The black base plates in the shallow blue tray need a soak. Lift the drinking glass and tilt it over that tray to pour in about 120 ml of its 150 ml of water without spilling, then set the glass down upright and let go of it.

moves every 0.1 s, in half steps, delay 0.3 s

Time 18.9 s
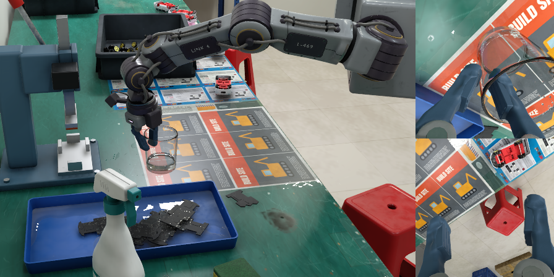C528 R505590654500600500517500599072e573538644 L469660548511599511570485570012e523583533

L500488500500500500503
L500470500e503488501
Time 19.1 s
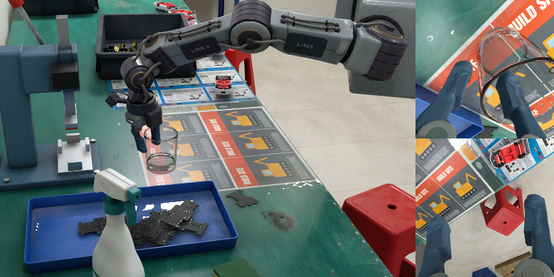C528 R505590654500600500517500599072e573538644 L469661548511599511570485570029e523583533

L502442499500500500518
L503412501
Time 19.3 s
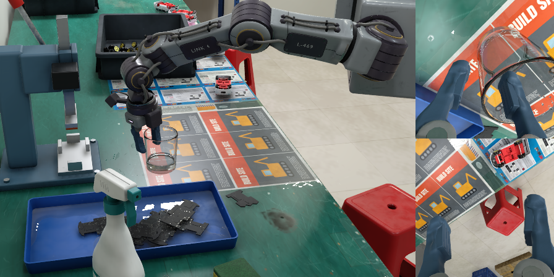C528 R505590654500600500517500599072e573538644 L469660547511599511570485570031e523583533

L510390503500500500536
L521378505
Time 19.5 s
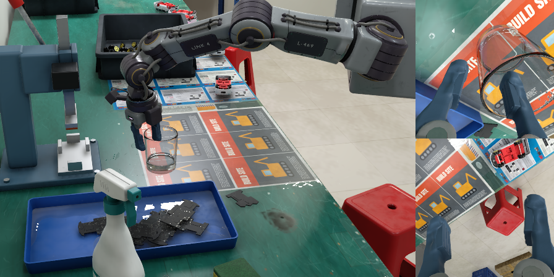C528 R505590654500600500517500599072e573538644 L469658547511599511570485570034e523582533

L532388508
L539408509
